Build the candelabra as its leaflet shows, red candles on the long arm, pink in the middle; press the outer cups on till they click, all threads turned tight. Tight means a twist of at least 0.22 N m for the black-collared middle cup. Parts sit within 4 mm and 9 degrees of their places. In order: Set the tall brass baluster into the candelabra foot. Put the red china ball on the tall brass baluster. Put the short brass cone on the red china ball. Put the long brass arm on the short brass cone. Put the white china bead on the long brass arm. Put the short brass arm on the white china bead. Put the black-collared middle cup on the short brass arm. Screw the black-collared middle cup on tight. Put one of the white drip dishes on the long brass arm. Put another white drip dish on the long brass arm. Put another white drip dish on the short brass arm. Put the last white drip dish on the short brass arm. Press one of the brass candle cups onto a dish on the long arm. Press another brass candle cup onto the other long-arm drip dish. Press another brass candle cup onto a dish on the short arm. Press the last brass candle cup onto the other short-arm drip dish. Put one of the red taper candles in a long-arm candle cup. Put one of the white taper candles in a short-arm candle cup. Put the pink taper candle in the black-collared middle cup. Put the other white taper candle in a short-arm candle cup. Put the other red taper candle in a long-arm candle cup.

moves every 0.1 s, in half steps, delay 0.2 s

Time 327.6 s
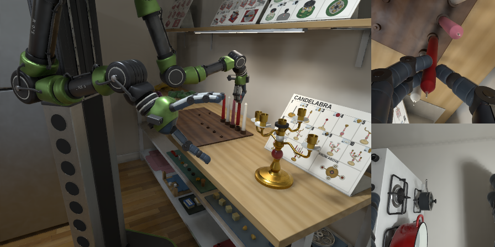C520 R513548368589514457513401494126t500425646i512574647m488574647e388535427 L578585567500600500568500574005t500511646i512490646m488487647e486544523

L487490483500504500500i500506498m500511496
L474480463
L457466436500508500500t500491496
L443454415498510500500
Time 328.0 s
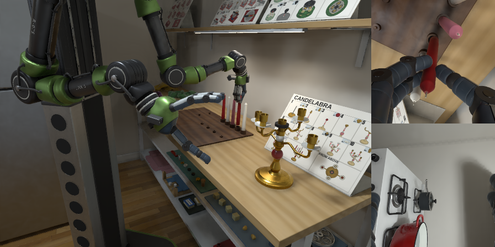C520 R513548368589514457513401494126t500425646i512574647m488574647e388535427 L577584565500600500568500573004t500510645i512491646m488487647e485545522

L435446399498512500500
L432444391498512500500
L432442389498512500500
L434442387498512500500
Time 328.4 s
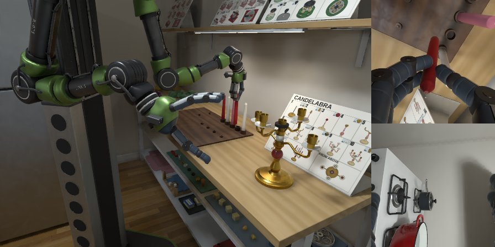C520 R513548368589514457513401494126t500425646i512574647m488574647e388535427 L568577551500600500572500569004t500510645i512491646m488487647e474547517

L438440385498514502500
L446440381498514502500
L456440378498514502500
L463440376496514502500
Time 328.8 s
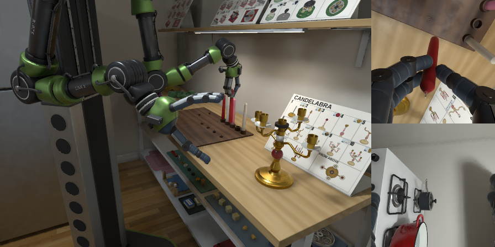C520 R513548368589514457513401494126t500425646i512574647m488574647e388535427 L558567532501600500577500563004t500510645i512491646m488487647e465548514

L475440373496514502500
L485440373496514502500
L497440372498512502500
L507440371498512502500
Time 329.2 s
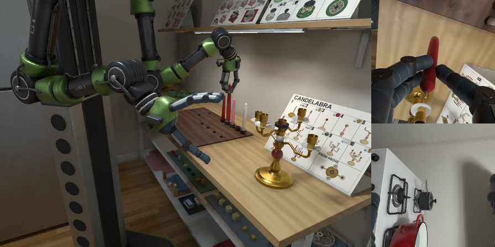C520 R513548368589514457513401494126t500425646i512574647m488574647e388535427 L552557511500600499582500557004t500510645i512491646m488487647e467548512

L521440371498512500500
L531442372498514500500
L542444376498512500500
L548446377496512502500
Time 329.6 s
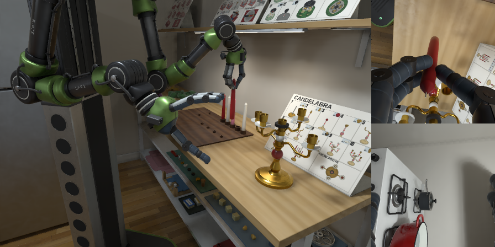C520 R513548368589514457513401494126t500425646i512574647m488574647e388535427 L554547489500600499586501550004t500510645i512491646m488487647e479546505

L558448383496512502500
L564450386498512500500
L570450390498510500500
L574452390498510500500
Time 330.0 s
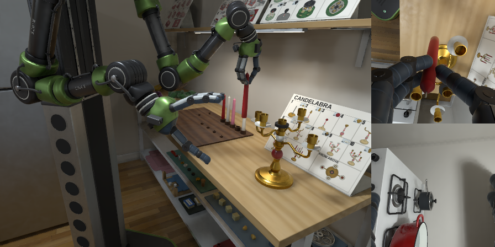C520 R513548368589514457513401494126t500425646i512574647m488574647e388535427 L563538468499600498590502544004t500510645i512491646m488487647e495539493

L576452392498510500500
L579454394498510498500
L579454394498510498500
L579456394498510498500
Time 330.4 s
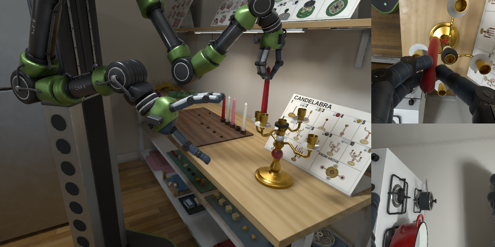C520 R513548368589514457513401494126t500425646i512574647m488574647e388535427 L576530449498600498592503539004t500510645i512491646m488487647e508528480

L579456394498510498500
L577464396498510498500
L571498406498508498500
L560534423498506498500
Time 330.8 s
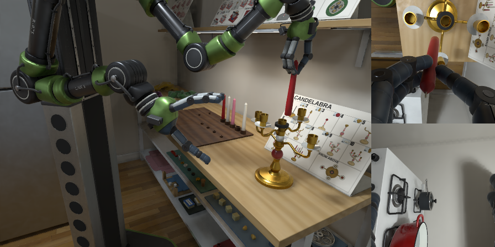C520 R513548368589514457513401494126t500425646i512574647m488574647e388535428 L590523431497600498594503533004t500510645i512491646m488487647e518513468

L537558450498504498500
L519560477
L506544496
hold
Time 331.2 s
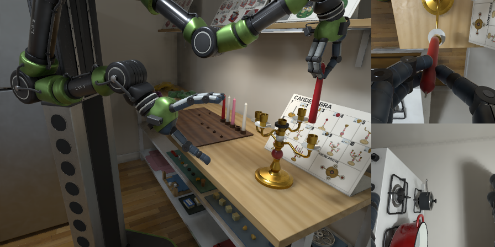C520 R513548368589514457513401494126t500425646i512574647m488574647e388535428 L599528418497600498595503530004t500510645i512491646m488487647e521506464

L498506504
Lt500492497m500512495
hold
hold
